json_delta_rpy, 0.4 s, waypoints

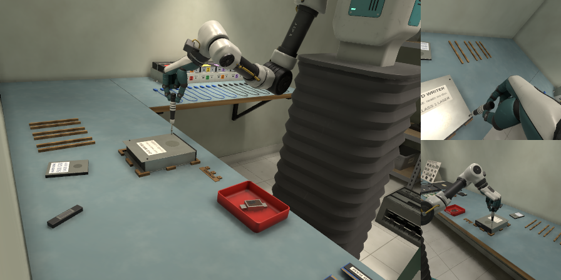R 412 -374 963, 5 1 -100, 36 -93 1, 5, tips 15 32 124, 16 60 125, 6 44 66, -10 40 59, -20 38 54. Base. Camera 968 364 1226, -65 -65 -40, -73 67 9

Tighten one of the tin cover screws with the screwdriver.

{"arm": {"position": {"x": 1.5, "y": -1.8, "z": 6.6}, "rotation": {"roll": -0.1, "pitch": 0.2, "yaw": 22.9}, "grip": 0.00, "thumb": {"thumb_x": 1.8, "thumb_y": 11.1, "thumb_z": -3.4}, "index": {"index_x": 1.4, "index_y": -9.8, "index_z": -3.2}, "middle": {"middle_x": -0.1, "middle_y": -0.1, "middle_z": 0.8}, "ring": {"ring_x": -0.3, "ring_y": 0.3, "ring_z": 0.1}, "little": {"little_x": 0.7, "little_y": 0.5, "little_z": 0.2}}}
